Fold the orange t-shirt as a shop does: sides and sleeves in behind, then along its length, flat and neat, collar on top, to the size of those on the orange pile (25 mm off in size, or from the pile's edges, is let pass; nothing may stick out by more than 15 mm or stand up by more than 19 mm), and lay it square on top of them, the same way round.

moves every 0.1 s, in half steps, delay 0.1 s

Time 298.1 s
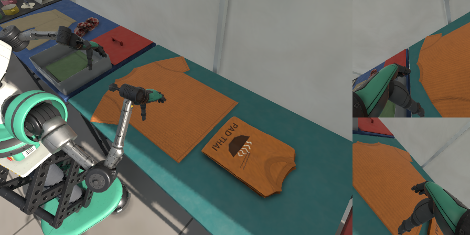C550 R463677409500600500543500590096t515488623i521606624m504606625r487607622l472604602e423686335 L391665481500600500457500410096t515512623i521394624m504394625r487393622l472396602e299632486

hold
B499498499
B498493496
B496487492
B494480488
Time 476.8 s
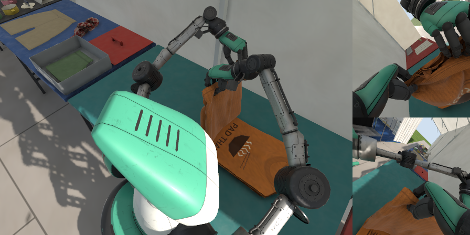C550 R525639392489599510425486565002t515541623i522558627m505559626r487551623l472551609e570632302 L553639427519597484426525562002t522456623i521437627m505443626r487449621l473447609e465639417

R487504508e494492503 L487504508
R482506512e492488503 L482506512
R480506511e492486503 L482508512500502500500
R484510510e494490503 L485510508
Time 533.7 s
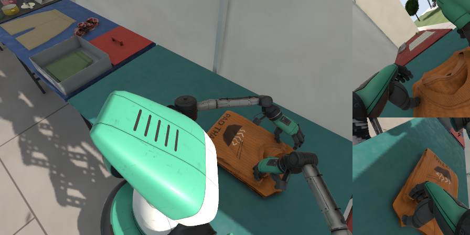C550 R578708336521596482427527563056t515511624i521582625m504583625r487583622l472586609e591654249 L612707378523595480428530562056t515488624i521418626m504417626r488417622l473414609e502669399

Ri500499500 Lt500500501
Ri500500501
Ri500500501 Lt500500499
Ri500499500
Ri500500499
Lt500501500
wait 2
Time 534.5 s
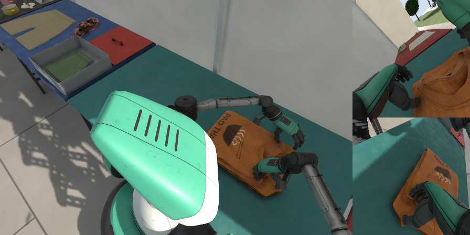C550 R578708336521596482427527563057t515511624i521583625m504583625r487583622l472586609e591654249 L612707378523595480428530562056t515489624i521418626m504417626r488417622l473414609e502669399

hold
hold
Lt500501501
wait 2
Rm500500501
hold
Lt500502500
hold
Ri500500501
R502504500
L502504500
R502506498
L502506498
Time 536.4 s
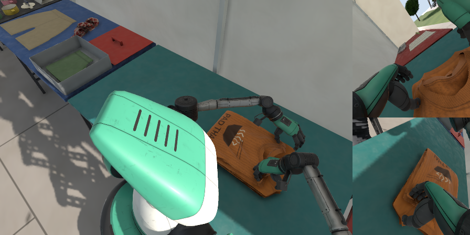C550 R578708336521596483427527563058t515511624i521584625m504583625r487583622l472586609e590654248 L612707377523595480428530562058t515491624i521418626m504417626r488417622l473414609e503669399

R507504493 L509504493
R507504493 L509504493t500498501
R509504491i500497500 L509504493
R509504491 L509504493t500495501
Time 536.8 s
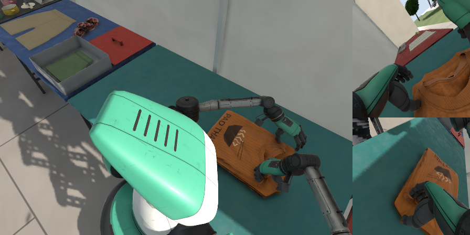C550 R579709335521596482427527563058t515511624i521585625m504583625r487583622l472586609e590654247 L614707377522595480428530562062t515494624i521418626m504417626r488417622l473414609e504669398

R509504491i500496501m500499501 L509504491t500493501
R507502491 L509504491t500493500
R507504491 L507502491t501493500
R507504491i500496500 L507502493t501493500
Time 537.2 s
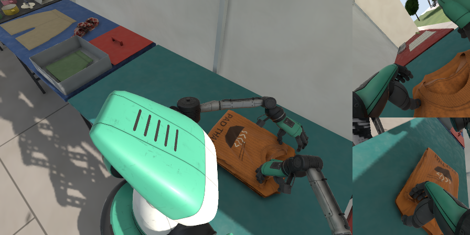C550 R580708333521596483427527563058t515511624i521584626m504583626r487583622l472586609e590654246 L615707375522595480428530563059t514492625i521418626m504417626r488417622l473414609e505669397

R507504491 L507502493t501494500
R507504493i500496500 L507502495
R505504495 L507502495
hold
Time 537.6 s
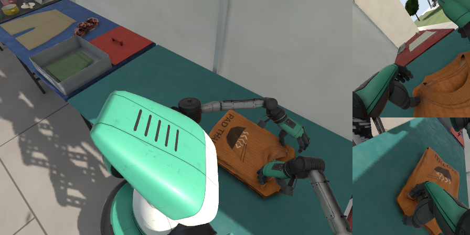C550 R581708332520596483427527563057t515511624i521583626m504583626r487583622l472586609e590654244 L616707374522595480428530562054t515486625i521418626m504417626r488417622l473414609e506669396

Lt501500500
Lt500501500
Lt500502500
Rm500500499 Lt500503500
hold
Lt500503500
Ri500497499
Lt500504500
L500502500
Rm500500501 L500504500
R502504498 L500506500
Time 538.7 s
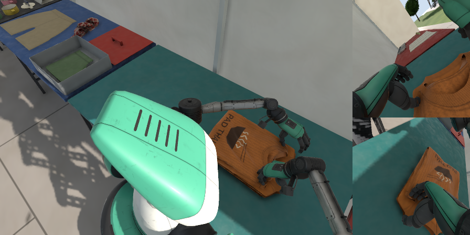C550 R582709332521596482427527563056t515511624i521581625m504583625r487583622l472586609e590654244 L616707374523595480428530562056t515488624i521418626m504417626r488417622l473414609e507669396

Rm500499501 Lt500504500
Ri501499501
Ri501500501 L502506498
Lt500505500
hold
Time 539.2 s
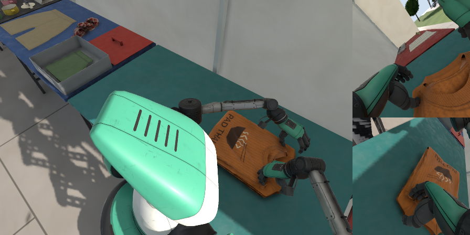C550 R582709332521596483427527563056t515511624i521581625m504583625r487583622l472586609e590654244 L616708374523595480428530563056t515489624i521418626m504417626r488417622l473414609e507669395

R503506496i500501500
L502506498
R505504495i500501500 L505506497
R505504493i500501500 L505506497
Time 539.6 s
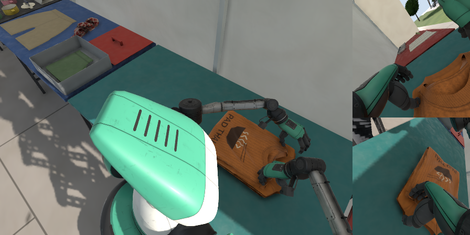C550 R582709332521596483427527563056t515511624i521582625m504583625r487583622l472586609e590654244 L617708373523595480428530563057t515490624i521418626m504417626r488417622l473414609e507669395

R507504493 L506506497t501503500
R507504493 L507506495
R507504493 L507506493
R507504491 L507506493t501500500
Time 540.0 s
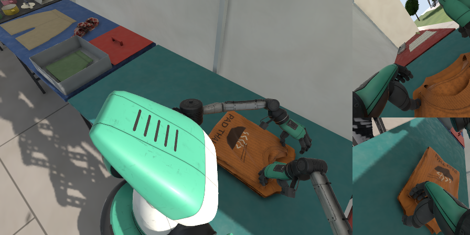C550 R583709331521596483427527563058t515511624i521584625m504583626r487583622l472586609e590654243 L617708373523595480428530563060t515493624i521418626m504417626r488417622l473414609e508669394

R509504491 L509504491t501498500
R509504491 L509504491t501497500
R509504491i501497501 L509504491t501497500
R507502491 L509502493t501497501
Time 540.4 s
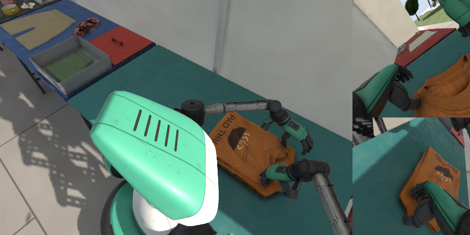C550 R584709329520596482427527563058t515511624i521584625m504583626r487583622l472586609e590655242 L619708372522595480428530563059t515492624i521418626m504417626r488417622l473414609e509669393

R507502493i501497500 L507500493
R505502493 L507500493t500497501
R505502493m500500499 L507500493t500498500
R505500495 L507502495t499498500
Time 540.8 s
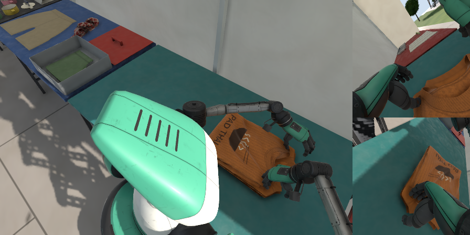C550 R585709328521596482427527563056t515511624i522581625m504583626r487583622l472586609e589655241 L620708370523595480428530562057t516490625i521418626m504417626r488417622l473414609e511669391

R505502495i499500500 L505502495
L505502497
R503502496i499501500 L503500496t499499499
Rm500500501
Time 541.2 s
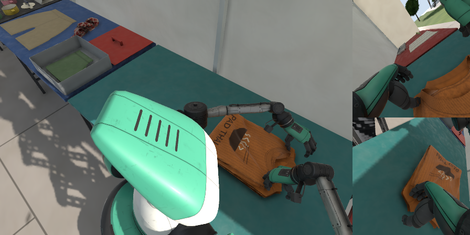C550 R586709327521596482427528563056t515511624i521581625m504583625r487583622l472586609e589655240 L621709369523595480428530562056t515489625i521418626m504417626r488417622l473414609e512669390

Lt499500499
Ri500501500 Lt500501500
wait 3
R500494500 L498488502
R500486500500500502500 L497474504t500501500
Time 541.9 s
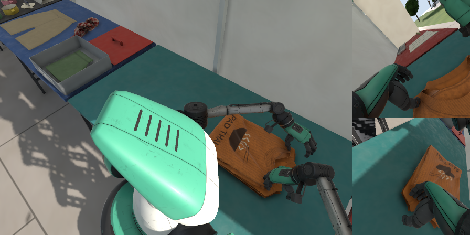C550 R586709327521596482427528563057t515511624i521582625m504583626r487584622l472586609e589655240 L621708369523595480428531562056t515489624i521418626m504417626r488417622l473414609e512669390

R498480500502500502500 L495464505502500500500
R498480500502500502500 L493462505
R498478500502500502500 L489460509504500503500
R498474502502500502500 L484458514505500505500
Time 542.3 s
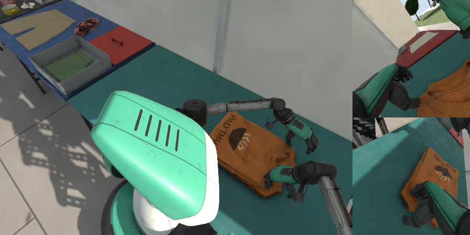C550 R586706327520597483427526563057t515511624i521583625m504583626r487584622l472586609e589654239 L621703370523595481428530563057t515489624i521418626m504417626r488417622l473414609e511666391

R498472502503500505500 L479458521505500507500
R498472502503500505500 L472456524505500507500
R495470503505500505500 L468456530507500509500
R493468505505500505500 L463456533507500509500
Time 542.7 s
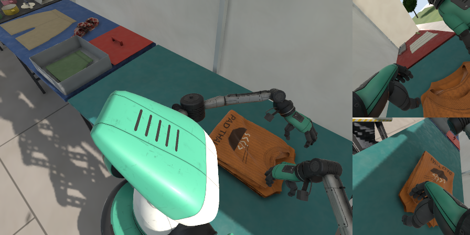C550 R586701327517597485426523564057t515511624i521583625m504583626r487584622l472586609e589653239 L616694374519597484427525564057t515489624i521418626m504417626r488417622l473414609e508662395

R491468507505500507500 L459460537507500509500e474470529
R493468507505500507500 L456464538507500507500
R491468509505500507500 L456472538507500509500
R491470509505500505500 L456476538505502509500
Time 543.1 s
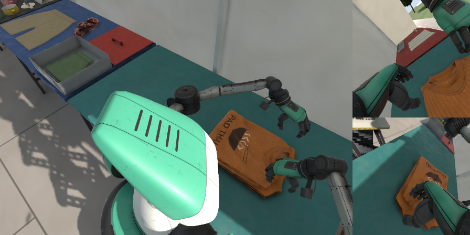C550 R584695329513598488425518564057t515511624i521583625m504583626r487584622l472586609e589652239 L608686381514598489426517565057t515489624i521418626m504417626r488417622l473414609e503656401

R489472509505500507500 L456480538505500509500
R489472509505500507500 L457482536505500507500
R489474509505500507500e500490500 L459486537507500507500
R491476509507500507500 L459486537505500507500
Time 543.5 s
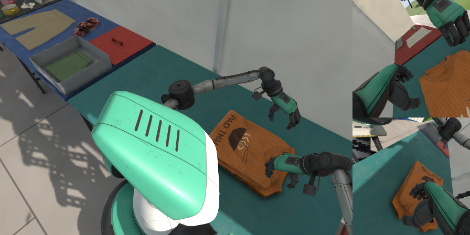C550 R582689331509599492425512565057t515511624i521583625m504583626r487584622l472586609e589652240 L599682389508599493425511565057t515489624i521418626m504417626r488417622l473414609e498654406

R491478507507500507500 L459488535505500507500e471484518
R491480507507500507500 L461490533505500507500
R491482509505500507500 L464494529
R491486509505500507500 L466496528503500505500
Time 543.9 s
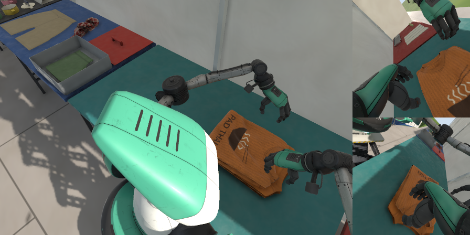C550 R580684332504600497424505565057t515511624i521583625m504583626r487584622l472586609e589650240 L591680397504600497425505565057t515489624i521418626m504417626r488417622l473414609e492651409

R491488507503500505500 L470498524503500505500
R493488505503500505500 L475498521503500505500
L484498512
hold
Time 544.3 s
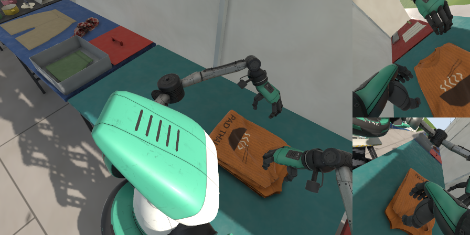C550 R578682334500600499424501565057t515511624i521583625m504583626r487584622l472586609e589650240 L585679402501600500424501565057t515489624i521418626m504417626r488417622l473414609e487651412

hold
hold
R503504505
R511508510498500498500
R514510512
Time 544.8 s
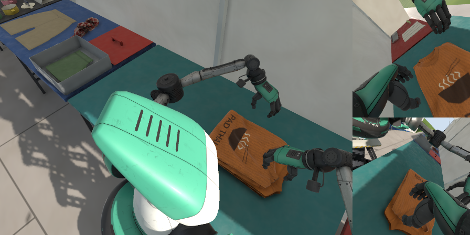C550 R578682334500600500424500565057t515511624i521583625m504583626r487584622l472586609e589651240 L584679403501600500424501566057t515489624i521418626m504417626r488417622l473414609e487651412

R518512513497500495500
R520514515
R522516515497500495500
R522518517497500495500
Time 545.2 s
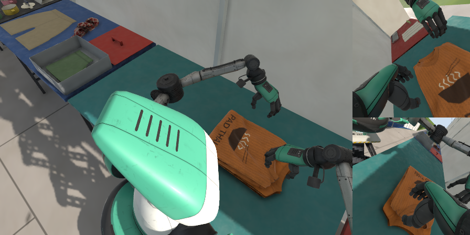C550 R582684337502600498424503565057t515511624i521583625m504583626r487584622l472586609e590651244 L584679403501600500424501566057t515489624i521418626m504417626r488417622l473414609e487651412

R522520517497500494500
R524522517497502494500
R524524519497502495500
R526526520497500495500e502498529
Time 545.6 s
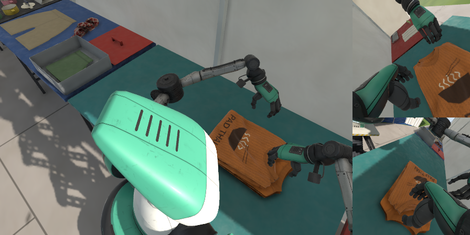C550 R587688341505600495425507565057t515511624i521583625m504583626r487584622l472586609e591652249 L584679403501600500424501566057t515489624i521418626m504417626r488417622l473414609e487651412

R526526520497500495500
R524524519497500494500
R524526519495500493500
R524528519495500493500
